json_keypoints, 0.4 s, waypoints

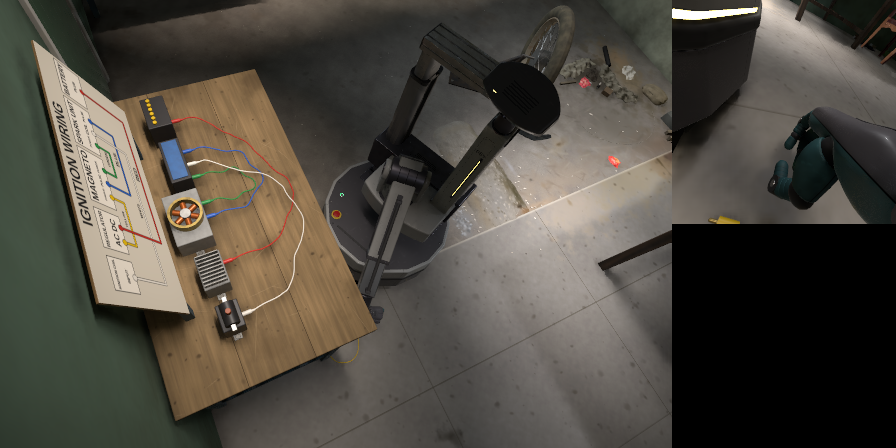R 365 242 67, -11 -19 -97, -65 76 -7, 4, tips 17 32 104, 18 65 104, 6 36 87, -9 31 78, -18 32 70. Base. Camera 977 204 2019, -38 -18 -91, -66 74 14
{"arm": {"points": [379.3, 264.9, 184.2, 373.2, 233.0, 68.1, 357.8, 251.1, 66.4], "thumb": [17.2, 31.9, 104.3], "index": [18.2, 65.3, 104.4], "middle": [6.2, 36.2, 86.8], "ring": [-8.6, 31.4, 78.1], "little": [-18.4, 32.3, 69.9]}, "base": [0.0, 0.0, 0.000]}

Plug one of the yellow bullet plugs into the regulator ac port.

{"arm": {"points": [398.1, 230.8, 163.9, 393.7, 199.9, 47.4, 377.2, 216.8, 46.0], "thumb": [17.2, 31.7, 104.3], "index": [18.2, 65.1, 104.3], "middle": [5.8, 36.7, 86.3], "ring": [-8.6, 31.3, 78.1], "little": [-18.1, 32.5, 69.9]}, "base": [0.0, -0.1, 0.000]}
